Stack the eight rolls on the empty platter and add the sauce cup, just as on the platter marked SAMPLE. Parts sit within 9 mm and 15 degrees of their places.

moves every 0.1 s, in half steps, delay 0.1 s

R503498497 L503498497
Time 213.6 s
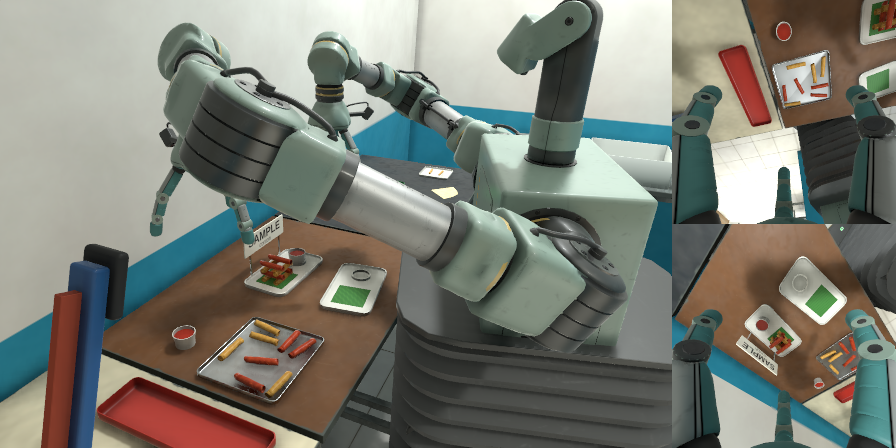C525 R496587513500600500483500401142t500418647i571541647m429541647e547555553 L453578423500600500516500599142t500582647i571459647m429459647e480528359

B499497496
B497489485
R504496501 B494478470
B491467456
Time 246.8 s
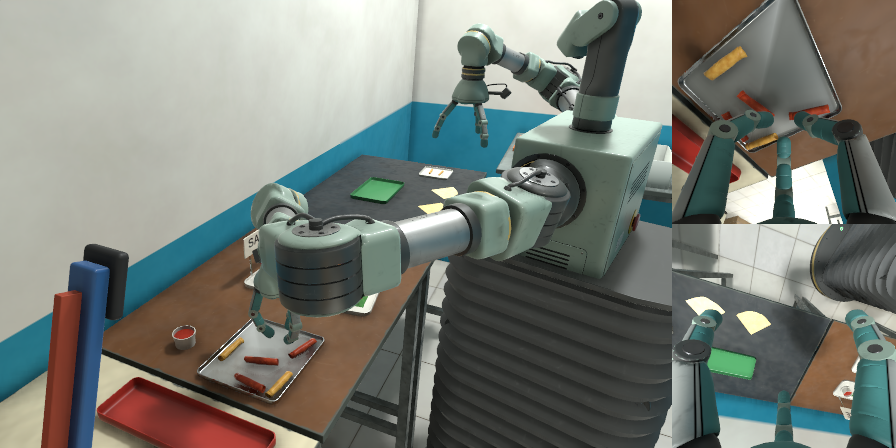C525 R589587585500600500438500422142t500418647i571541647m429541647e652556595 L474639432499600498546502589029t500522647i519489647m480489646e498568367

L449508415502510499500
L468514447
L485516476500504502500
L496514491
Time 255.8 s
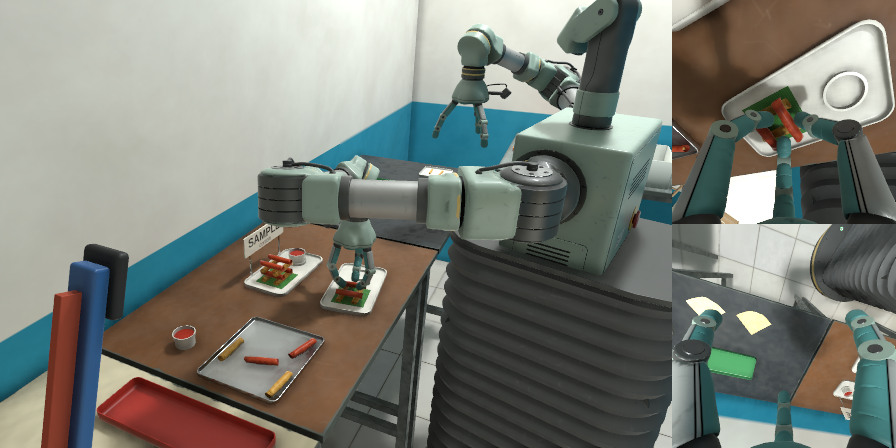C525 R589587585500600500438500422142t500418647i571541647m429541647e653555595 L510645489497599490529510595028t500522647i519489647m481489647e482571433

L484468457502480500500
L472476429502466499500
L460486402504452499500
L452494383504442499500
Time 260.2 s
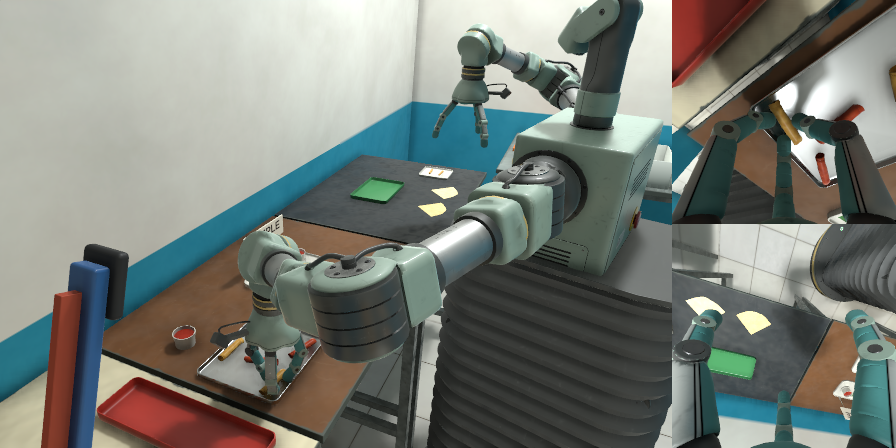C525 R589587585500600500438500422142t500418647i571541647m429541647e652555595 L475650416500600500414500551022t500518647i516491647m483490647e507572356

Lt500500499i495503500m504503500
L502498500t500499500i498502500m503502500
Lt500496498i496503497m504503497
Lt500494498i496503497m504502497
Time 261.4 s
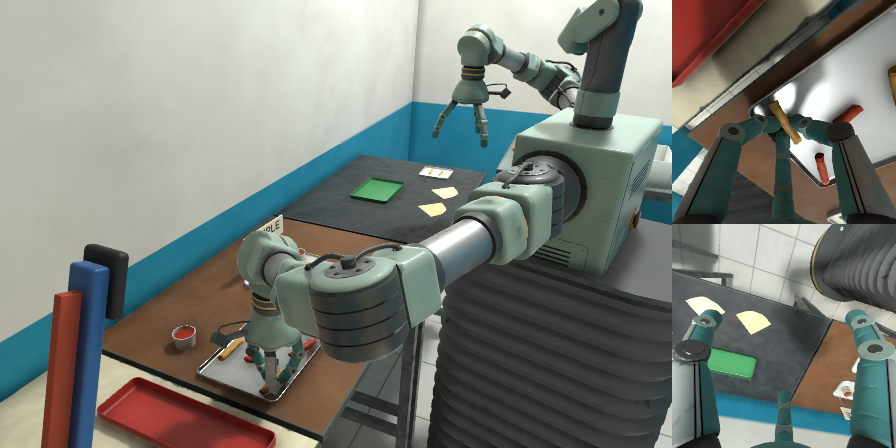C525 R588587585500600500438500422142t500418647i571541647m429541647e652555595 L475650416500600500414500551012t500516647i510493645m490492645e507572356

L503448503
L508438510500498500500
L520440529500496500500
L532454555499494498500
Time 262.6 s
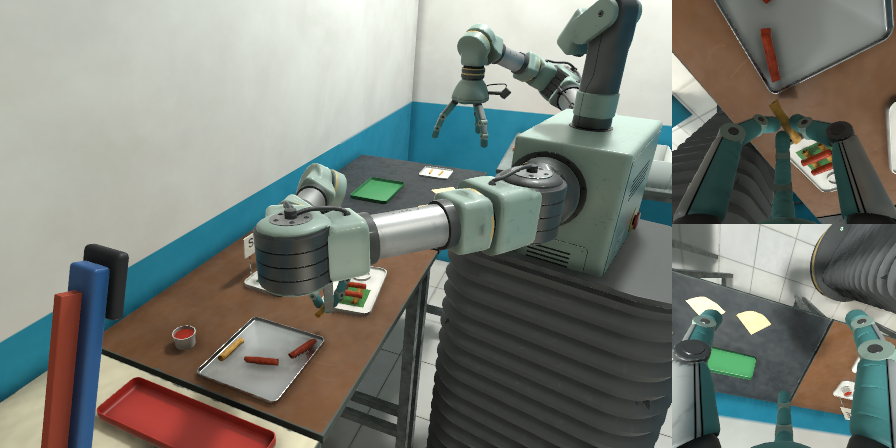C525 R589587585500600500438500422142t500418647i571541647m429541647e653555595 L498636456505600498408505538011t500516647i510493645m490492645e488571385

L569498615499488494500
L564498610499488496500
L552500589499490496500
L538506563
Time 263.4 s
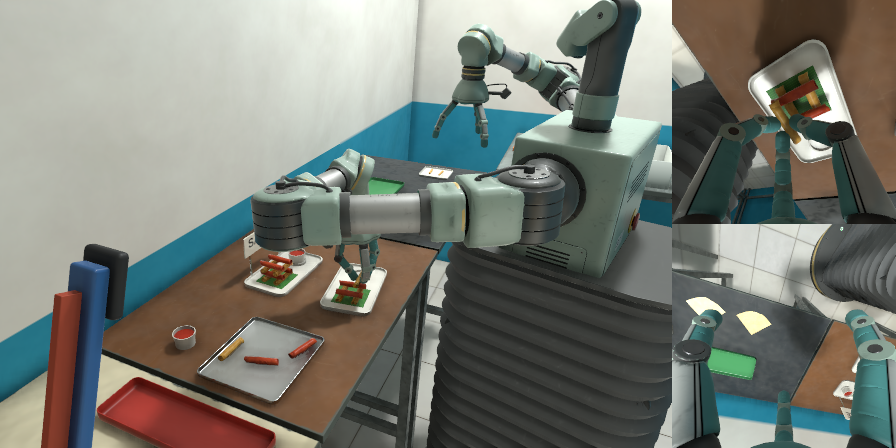C525 R589587585500600500438500422142t500418647i571541647m429541647e653555595 L514640485510599496405510528011t500516647i510493645m490492645e481576422

L499518498
L500512498
hold
hold
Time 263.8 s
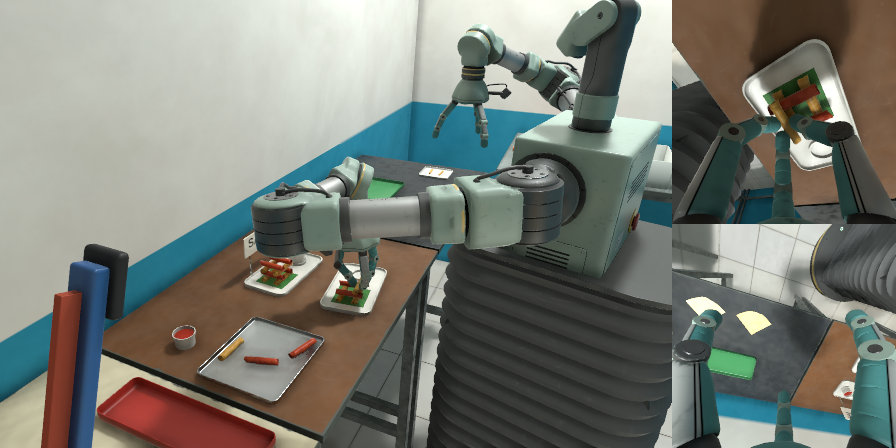C525 R589587585500600500438500422142t500418647i571541647m429541647e653555595 L514643485509600497405510528011t500516647i510493645m490492645e481579422

hold
L501498496
hold
Li499502499m500502499
L500498498t500501499i503500500m497500500
Lt500505500i507497501m492497501
Lt500506500i509496501m491497501
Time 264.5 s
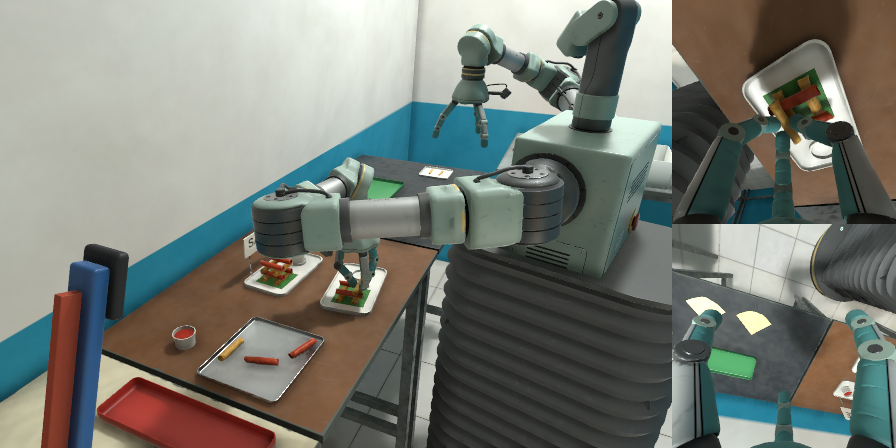C525 R589587585500600500438500422142t500418647i571541647m429541647e653555595 L514643484509600497405510529012t500516646i510493645m489492645e481579422

Li507497501m493497501
Li504498501
L500494498
L500486498
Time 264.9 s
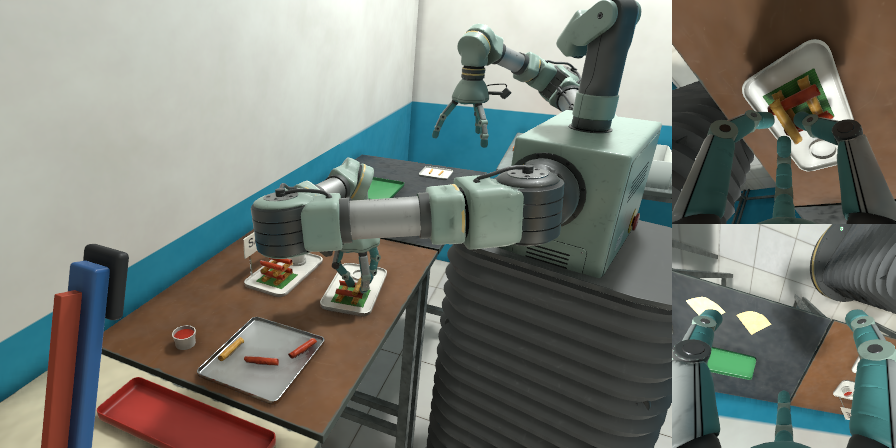C525 R589587585500600500438500422142t500418647i571541647m429541647e653555595 L514644485509600497405510529028t500522646i519489646m481489646e481579422

L499476498
L497466495
L483462484500502500500
L461468466500504502500
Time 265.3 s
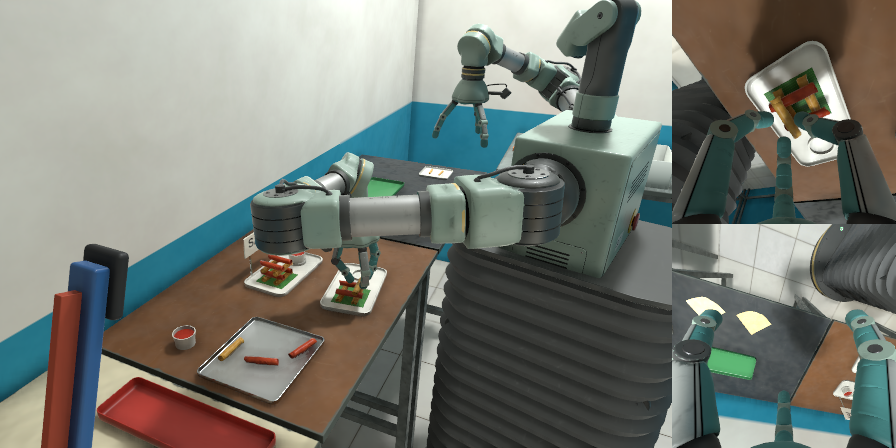C525 R589587585500600500438500422142t500418647i571541647m429541647e653555595 L514640484509600497405510529029t500522646i519489647m481489646e481577421

L431478444501506504500
L407488424501508504500
L392494412503508505500
L385498406503508505500
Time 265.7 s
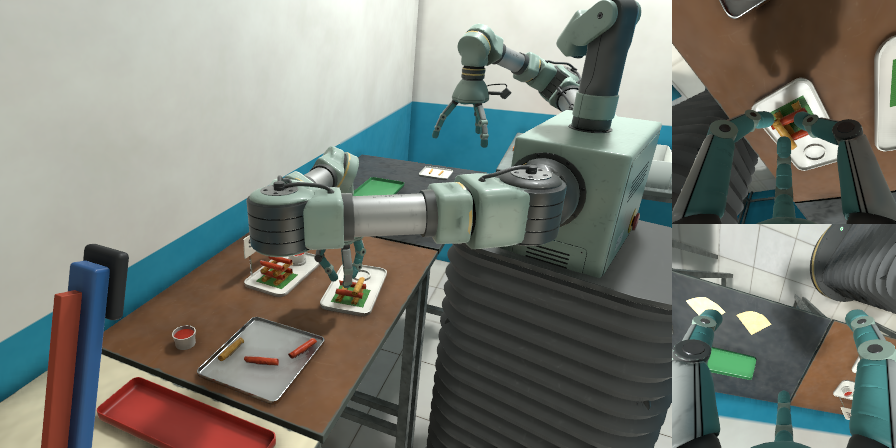C525 R589587585500600500438500422142t500418647i571541647m429541647e653555595 L502636476507600497406508532029t500522646i519489647m481489646e482572409

L385498406501510506500
L385498406501510506500
L384498408501510506500
L384498408502510507500
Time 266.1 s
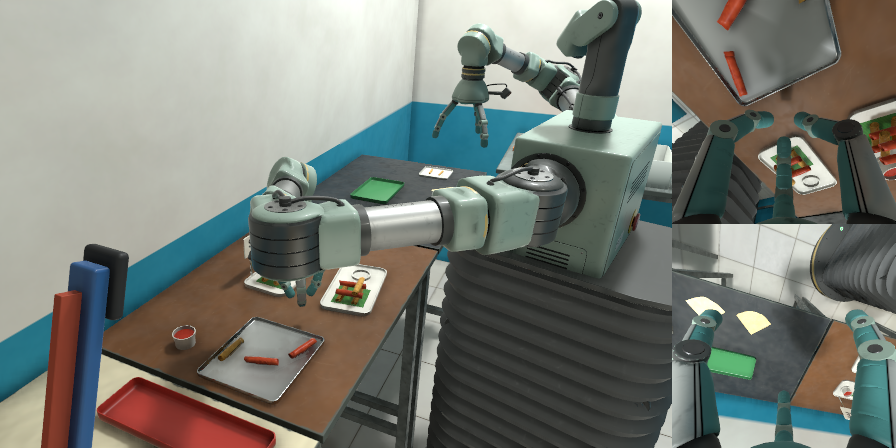C525 R589587585500600500438500422142t500418647i571541647m429541647e653555595 L480635458504600498407505538029t500522646i519489647m481489646e486570390

L392502412502510507500
L402508421503508505500
L426518439501506504500
L454528462
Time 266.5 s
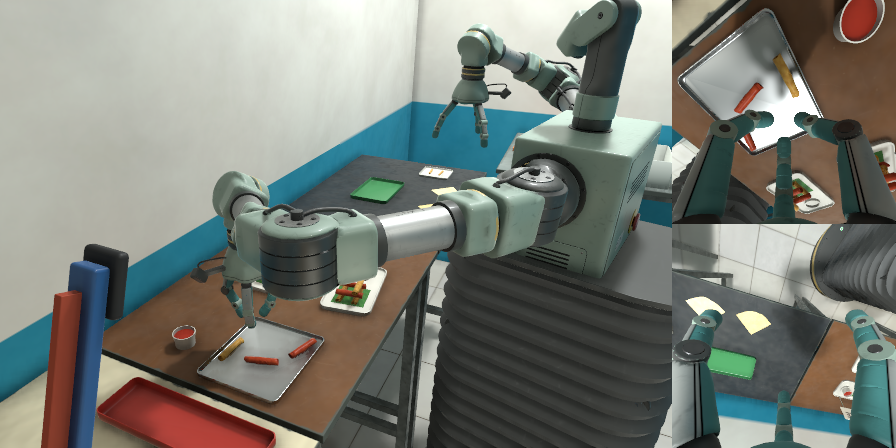C525 R589587585500600500438500422142t500418647i571541647m429541647e653555595 L459636442501600500410501543029t500522646i519489647m481489646e491570379

L480530483
L495526495500502502500
L500514500
L504506501
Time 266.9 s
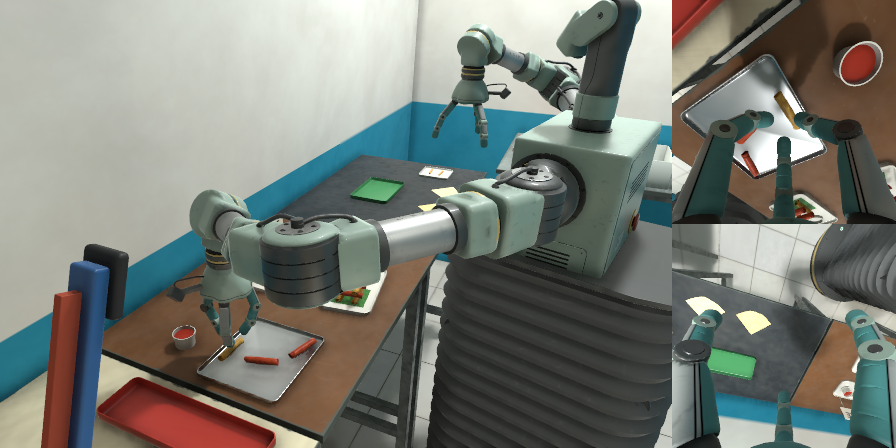C525 R588587585500600500438500422142t500418647i571541647m429541647e653555595 L452642437500600500410500545029t500522646i519489647m481489646e491572379

hold
hold
hold
L502504499500498500500
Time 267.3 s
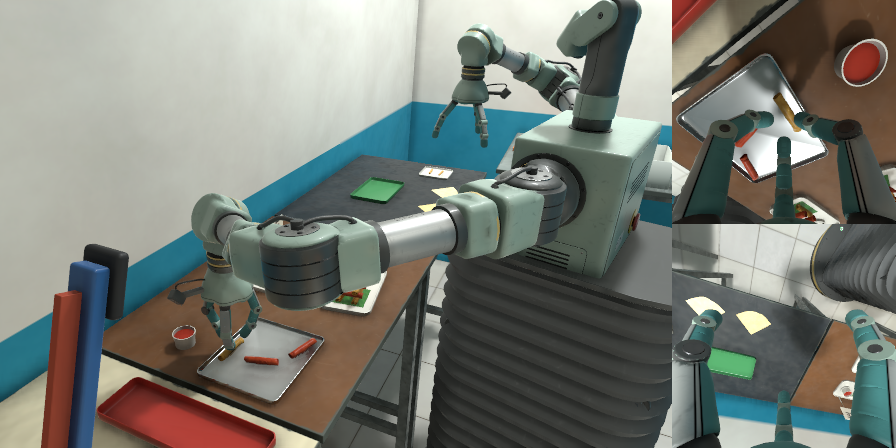C525 R589587585500600500438500422142t500418647i571541647m429541647e653555595 L452643437500600500411500545029t500522646i519489647m481489646e491572379

L502514500e496500507
L502522500
L502524500
L505520497
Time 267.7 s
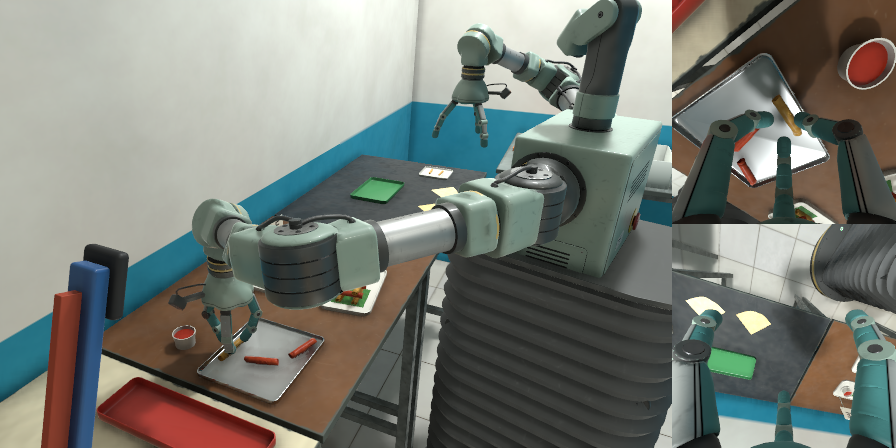C525 R588587585500600500438500422142t500418647i571541647m429541647e653555595 L452646437500600500410500544029t500522646i519489647m481489646e491572379

L507512496
L507506496
L507504496
L507504498
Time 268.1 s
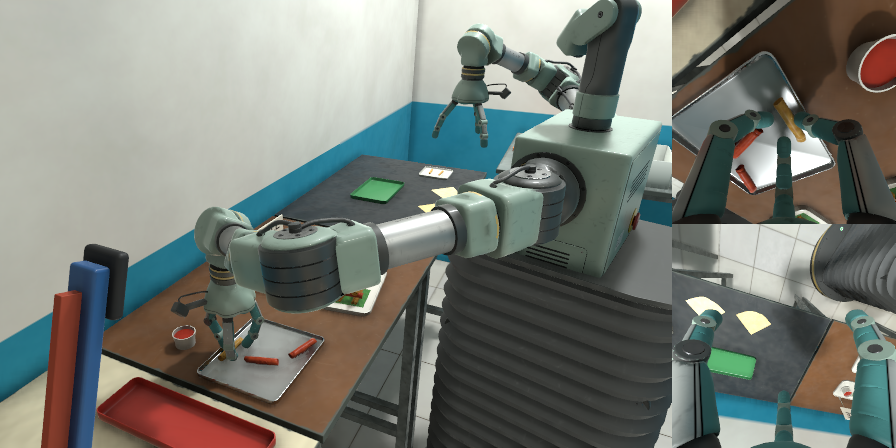C525 R589587585500600500438500422142t500418647i571541647m429541647e653555595 L453649436500600500410500544029t500522646i519489647m481489646e491573379

L504504499
hold
hold
L502498499
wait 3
Lt500496500i496502500m503502500
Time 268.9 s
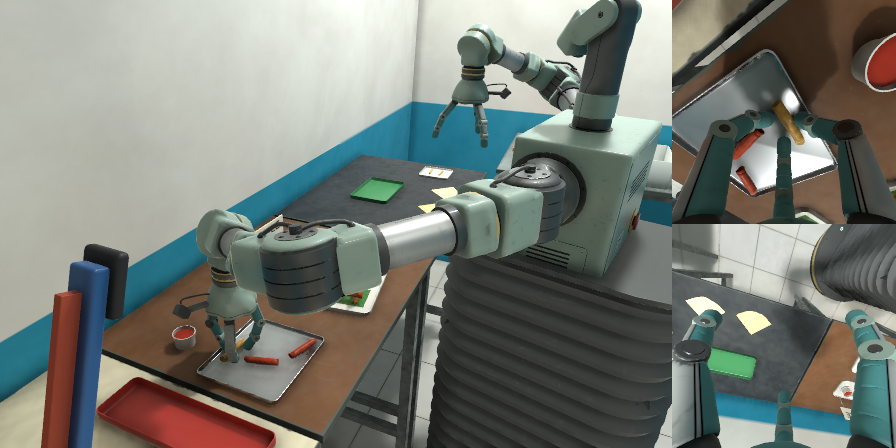C525 R589587585500600500438500422142t500418647i571541647m429541647e653555595 L454650436500600500410500544029t500522646i519489646m481489646e491574379

Lt500495500m509505500
Lt500495500i496502500m504502500
Lt500495500i496502500m504502500
Lt500501500i496503500m499500500
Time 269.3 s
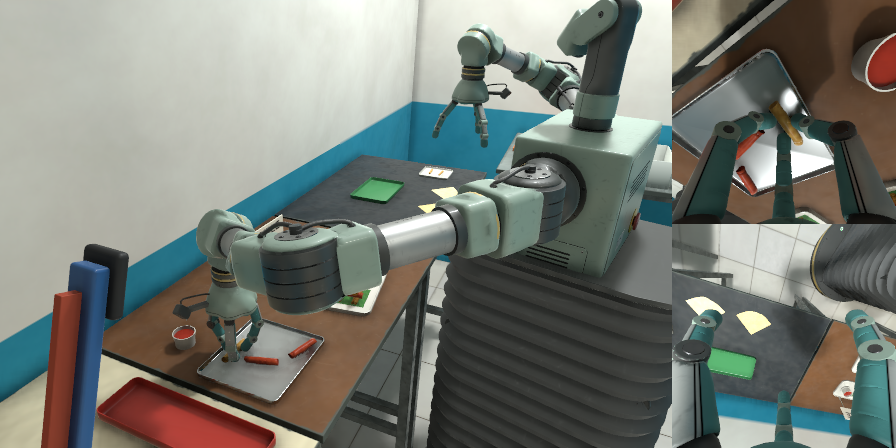C525 R589587585500600500438500422142t500418647i571541647m429541647e653555595 L454650436500600500410500544019t500518647i516491647m486491647e491574379

Lt500501500i496503500
Lt500496498i496503498m504503498
Lt500494498i497502497m506503497
hold
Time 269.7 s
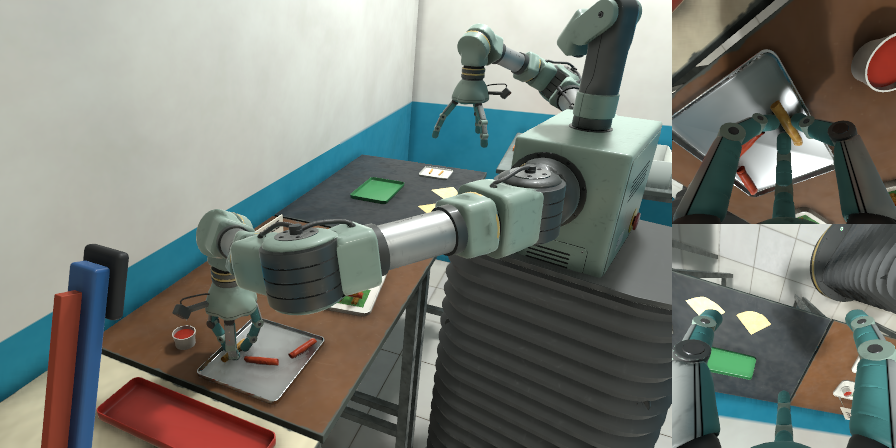C525 R589587585500600500438500422142t500418647i571541647m429541647e653555595 L454650436500600500410500544016t500517647i512493646m487492646e491574379

hold
L502484499m502503499
L502468500
L503448503i499502500
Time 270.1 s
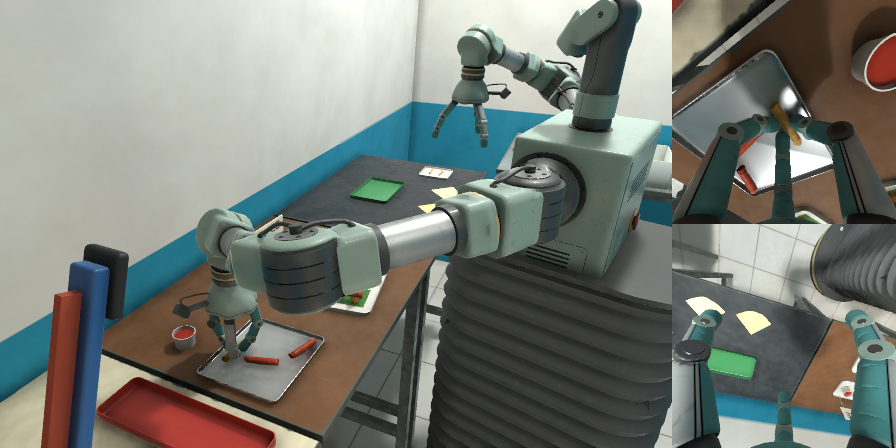C525 R588587585500600500438500422142t500418647i571541647m429541647e653555595 L454649436500600500410500544012t500516646i511493644m490492645e491574378

L510436509500498500500
L531438526499496498500
L552452548499496498500
L577472574499494496500
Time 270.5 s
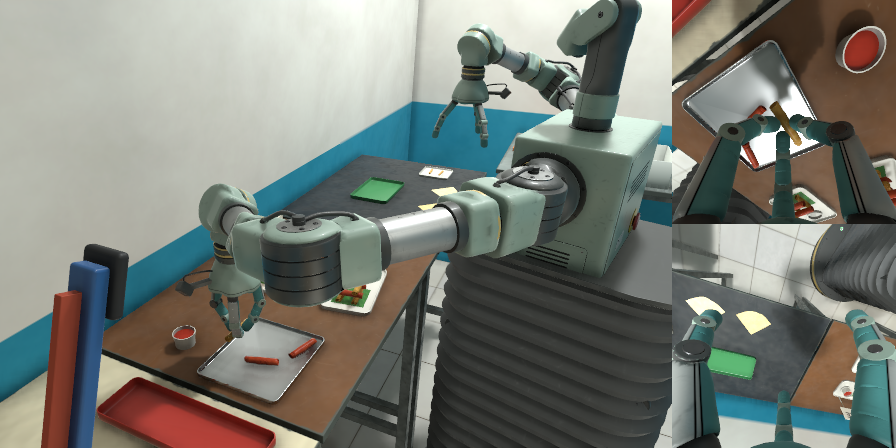C525 R589587585500600500438500422142t500418647i571541647m429541647e653555595 L457638439501600500410501543011t500516646i510493645m490493645e491570378

L595488593497492495500
L606496604498490493500
L610498607498490493500e467504587
L610498605498490493500e469504595
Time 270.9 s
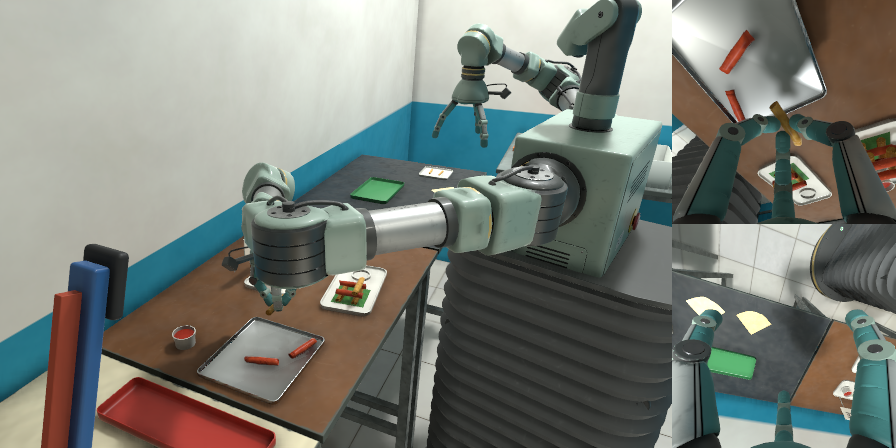C525 R589587585500600500438500422142t500418647i571541647m429541647e653555595 L475636457504600498408504538011t500516646i510493645m490493645e487570387

L610496605499490494500e473504604
L609498603499490494500e478514614
L602498597499490494500
L582504578499492496500
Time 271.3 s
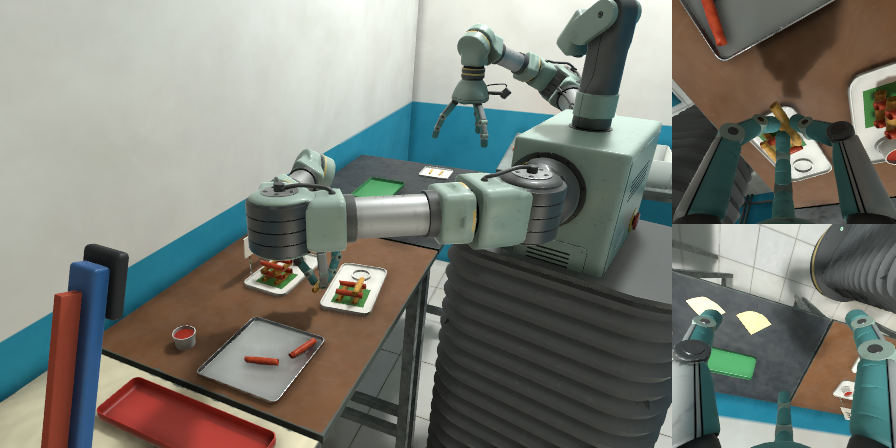C525 R589587585500600500438500422142t500418647i571541647m429541647e653555595 L495636477507600497406508532011t500516646i510493645m490493645e482571406

L559508555499494496500
L534514529
L514518510
L502524499
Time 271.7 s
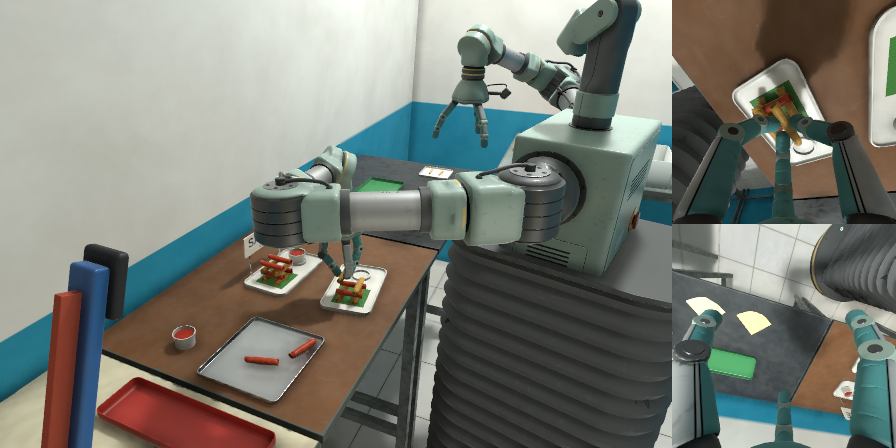C525 R589587585500600500438500422142t500418647i571541647m429541647e653555595 L506638487510599496405510529011t500516646i510493645m490493645e481574421

L500524498502500500500
L500520498
L500514498
hold
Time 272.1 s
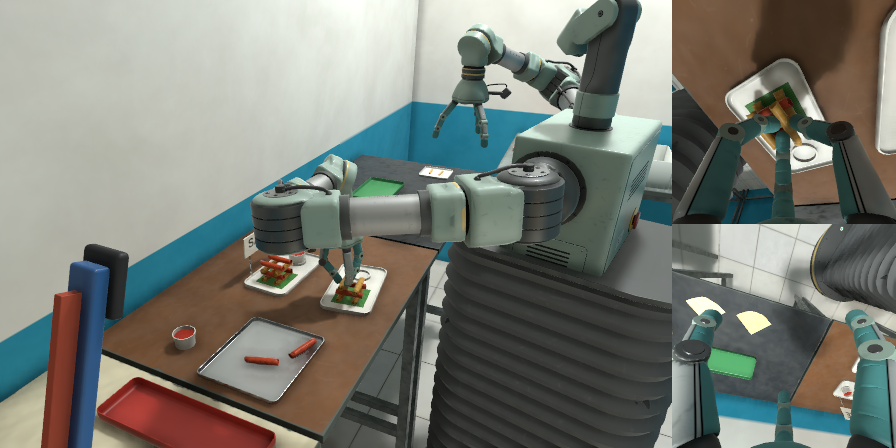C525 R589587585500600500438500422142t500418647i571541647m429541647e653555595 L506643487510599497405510529011t500516646i510493645m490493645e481577421

hold
hold
hold
hold
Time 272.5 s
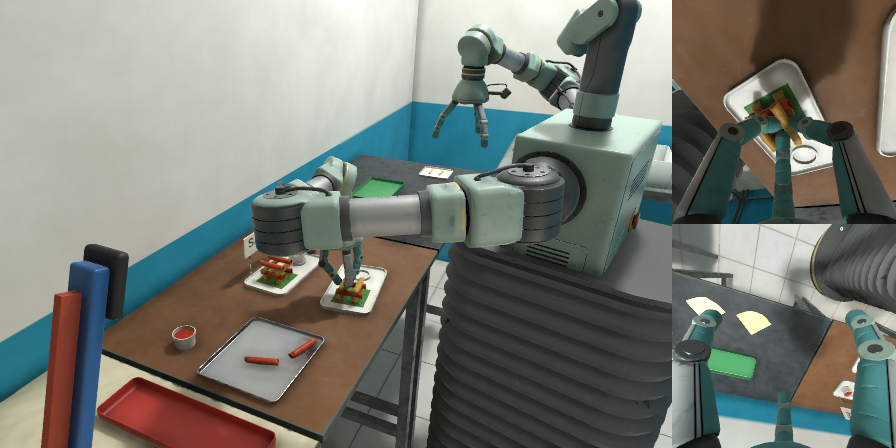C525 R589587585500600500438500422142t500418647i571541647m429541647e653555595 L506644487509600497405510529011t500516646i510493645m490493645e481578421

hold
L499498496
hold
hold
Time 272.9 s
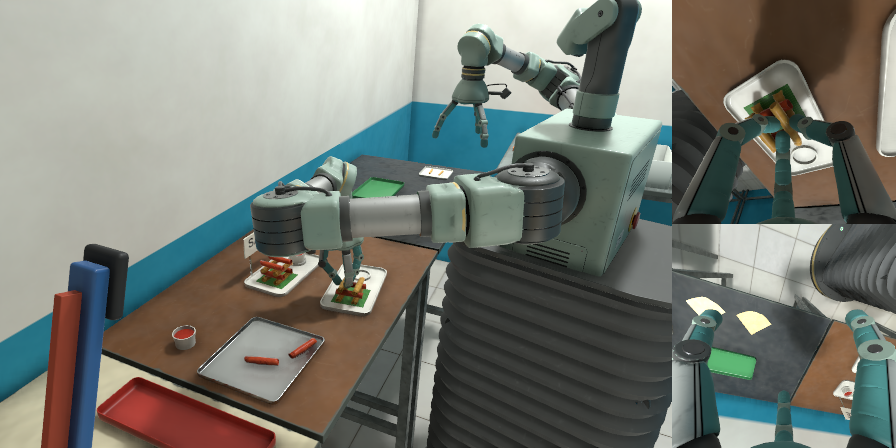C525 R589587585500600500438500422142t500418647i571541647m429541647e653555595 L505644487509600497405510529011t500516646i510493645m490493645e481578421

hold
hold
hold
Lt500499499i501500500m499501500
